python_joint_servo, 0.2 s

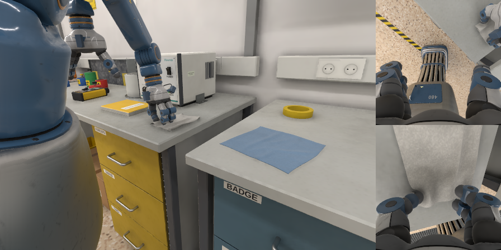R joints -15 68 -43 85 16 44 125, 499 -273 909, -17 -12 -98, -78 -59 21, 51, tips 0 -37 115, 15 36 117, -15 36 117. L joints -43 49 -14 94 -8 49 129, 439 -85 1082, 0 0 -100, 0 -100 0, 115, tips 0 72 116, 15 -71 117, -15 -71 117. Torso joints 298. Camera -198 -318 1135, 93 -7 -35, -9 -100 -4
right.servo_j([-0.256, 1.178, -0.744, 1.477, 0.277, 0.761, 2.185])
right.gripper.move(0.051)
right.move_thumb(0.000, -0.037, 0.115)
right.move_index(0.015, 0.036, 0.117)
right.move_middle(-0.015, 0.036, 0.117)
left.servo_j([-0.748, 0.855, -0.241, 1.641, -0.148, 0.859, 2.250])
left.gripper.move(0.115)
left.move_thumb(0.000, 0.072, 0.116)
left.move_index(0.015, -0.071, 0.117)
left.move_middle(-0.015, -0.071, 0.117)
torso.move(0.298)

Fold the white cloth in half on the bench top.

right.servo_j([-0.269, 1.212, -0.764, 1.441, 0.263, 0.807, 2.214])
right.gripper.move(0.065)
right.move_thumb(0.000, -0.046, 0.115)
right.move_index(0.015, 0.042, 0.117)
right.move_middle(-0.015, 0.042, 0.117)
left.servo_j([-0.747, 0.857, -0.240, 1.637, -0.147, 0.861, 2.249])
